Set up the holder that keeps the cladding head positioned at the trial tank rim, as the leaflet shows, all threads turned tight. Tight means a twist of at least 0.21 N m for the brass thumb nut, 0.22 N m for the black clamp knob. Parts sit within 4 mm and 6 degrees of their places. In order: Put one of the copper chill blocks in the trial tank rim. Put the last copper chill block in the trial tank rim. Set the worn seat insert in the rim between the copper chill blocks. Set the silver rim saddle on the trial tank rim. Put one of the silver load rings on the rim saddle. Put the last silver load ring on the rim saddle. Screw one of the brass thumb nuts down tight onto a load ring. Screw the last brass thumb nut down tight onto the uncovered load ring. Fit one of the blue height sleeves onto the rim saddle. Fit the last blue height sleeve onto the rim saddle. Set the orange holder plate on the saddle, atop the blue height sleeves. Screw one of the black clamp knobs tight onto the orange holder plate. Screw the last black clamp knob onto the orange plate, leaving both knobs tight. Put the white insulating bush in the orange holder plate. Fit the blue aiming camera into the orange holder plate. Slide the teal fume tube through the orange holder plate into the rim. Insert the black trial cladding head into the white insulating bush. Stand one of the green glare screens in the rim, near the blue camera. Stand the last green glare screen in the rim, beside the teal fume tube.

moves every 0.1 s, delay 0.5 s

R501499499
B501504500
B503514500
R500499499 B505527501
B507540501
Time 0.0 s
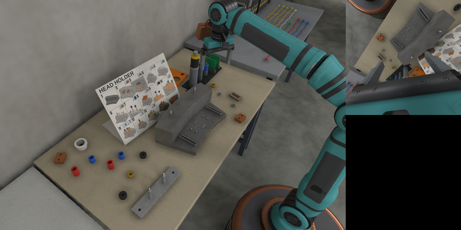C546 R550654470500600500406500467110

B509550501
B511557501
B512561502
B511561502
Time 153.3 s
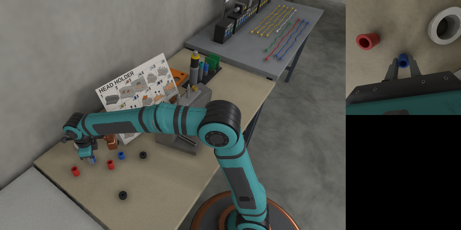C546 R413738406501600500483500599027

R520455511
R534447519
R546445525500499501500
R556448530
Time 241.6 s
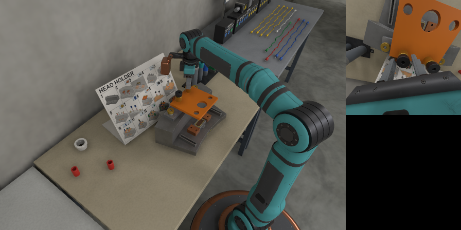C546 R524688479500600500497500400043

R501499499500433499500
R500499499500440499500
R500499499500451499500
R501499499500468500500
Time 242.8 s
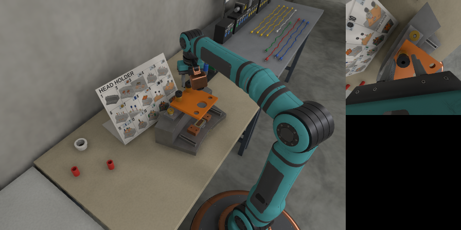C546 R524688479500600500598500519043

R501499499500500500460
R501499499500500500467
hold
R501499499500504500500
R501499499500523500500
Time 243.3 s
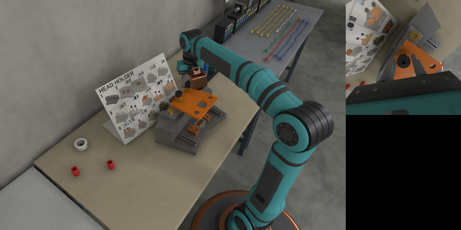C546 R524688480500600500598500519042

R501499499500545500500
R501499499500560500500
R501499499500566500500
R501499499500568500500
R500499499500568500500
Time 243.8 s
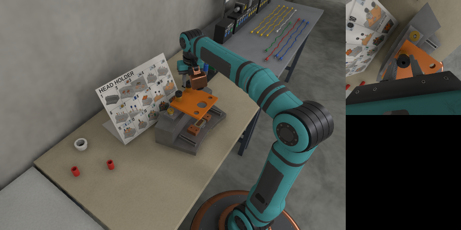C546 R524688480500600500598500518033

R500499499500568500500
R500499499500568501500
R500499499500569501500
R500499499500569500500
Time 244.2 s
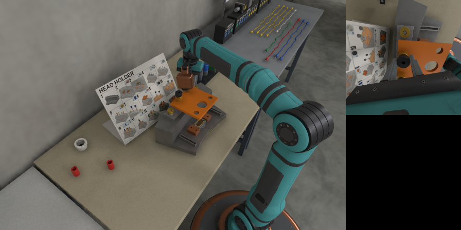C546 R524688480500600500591500458033

R500499499500568500500
R500499499501568501500
R500499500501568500500
R500499500501569500500
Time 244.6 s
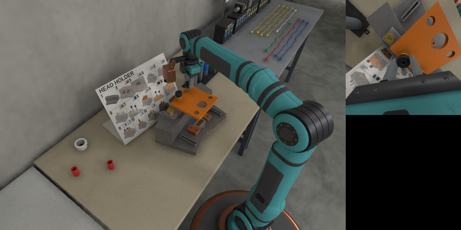C546 R524688480500600500532500405033

R500499500501569500500
R500499500501568500500
R500499500501568500500
R501499500501568500500
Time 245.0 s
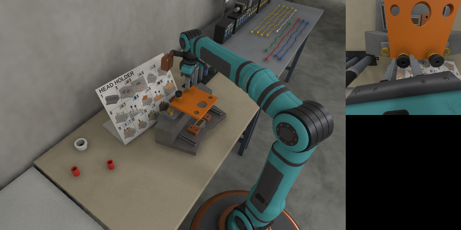C546 R524688479500600500452500412033

R501499500501569500500
R501499500501569500500
R501499500501568500500
R501499500500568500500
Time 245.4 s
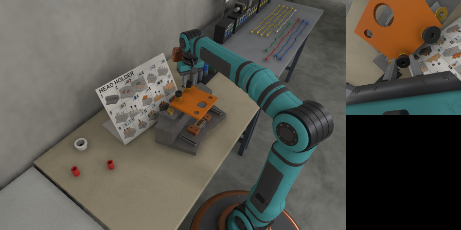C546 R524688479500600500403500476033

R501499500500568500500
R501499500500569500500
R501499500500569500500
R501499499500568500500
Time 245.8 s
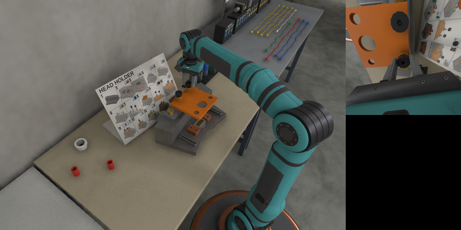C546 R524688479500600500416500555033

R501499499500568500500
R501499499500564500500
R501499499500546500500
hold
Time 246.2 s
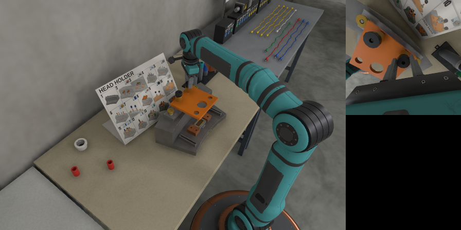C546 R524688480500600500483500599033

hold
hold
hold
R501499499500500500510
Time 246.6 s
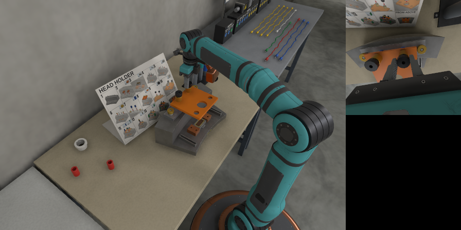C546 R524688480500600500560500580033

hold
hold
hold
R501498499500497500500
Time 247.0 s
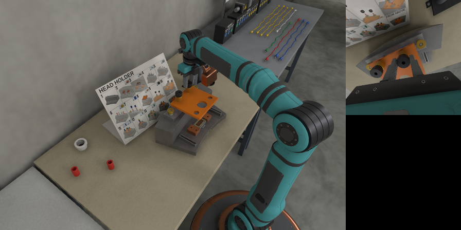C546 R524688480500600500575500566033

R501498499500478500500
R501498499500456500500
R500499499500440500500
R500499499500434500500
R500499499501433500500
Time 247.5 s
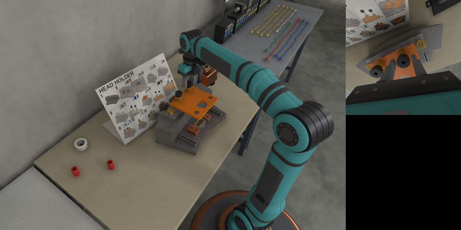C546 R524688480500600500575500566043

R501499499501433500500
R501499499501432500500
R501499499500432500500
R501499500500432500500
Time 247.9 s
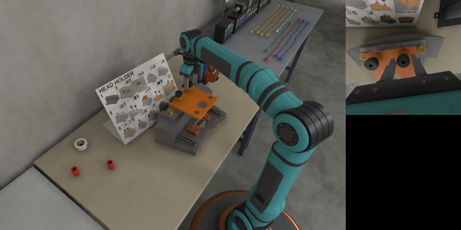C546 R524688480500600500542500591043

R501499500501433500500
R501499499501433500500
R500499499501433500500
R500499499500433500500
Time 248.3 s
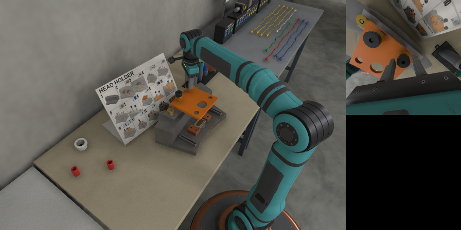C546 R524688479500600500464500593043

R501499499500432500500
R501498499500432500500
R501498499500432500500
R501499499500433500500
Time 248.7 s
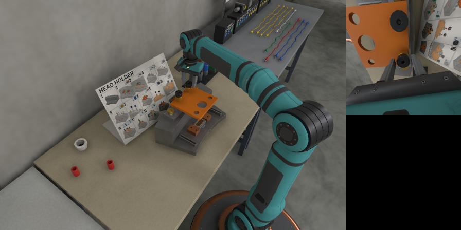C546 R524688480500600500407500538043

R501499499500433500500
R501499499500433500500
R500499499499433500500
R500499500499433500500
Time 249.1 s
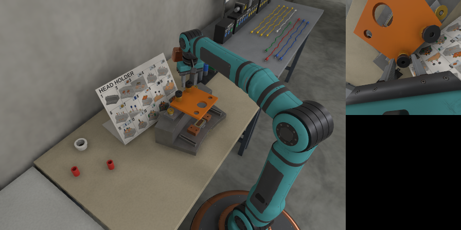C546 R524688480500600500409501458043

R500499500499432500500
R501499500500432500500
R501499499500432500500
R501499499500433500500
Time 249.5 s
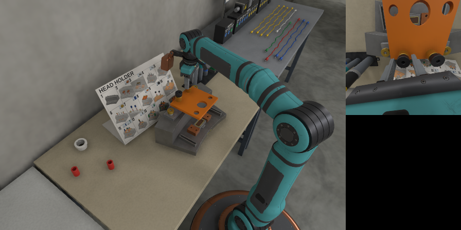C546 R524688479500600501468501405043

R501499499500433500500
R501499499500433500500
R501498499500440499500
R500498499500451499500
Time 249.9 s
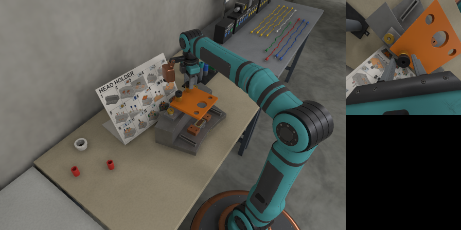C546 R524688480500600500547500412043

R500499499500468499500
R500499499500484500500
hold
R501499499500499500500
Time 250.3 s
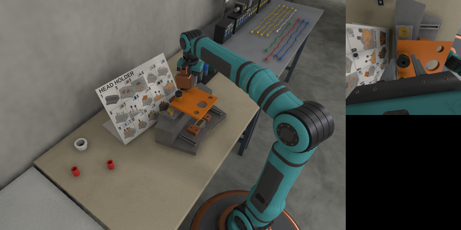C546 R524688480500600501596501473043

hold
hold
hold
R500499500500500500460
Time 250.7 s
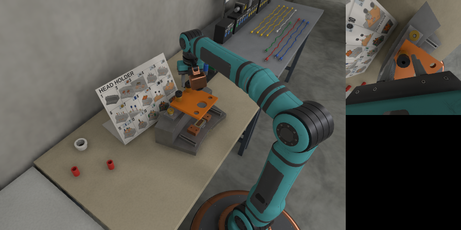C546 R524688480500600500598500519043

R500499500500500500460
R501499499500500500467
hold
R501499499500504500500
R501499499500523500500
R501499499500545500500
